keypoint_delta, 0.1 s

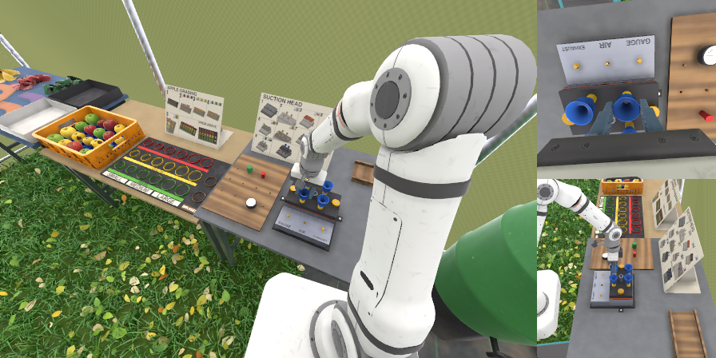R 133 595 434, 0 100 0, -92 0 40, 41. Base. Camera 737, 0 76 64, 100 0 0

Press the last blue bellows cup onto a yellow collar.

R500499500512501495488501506 B500500500
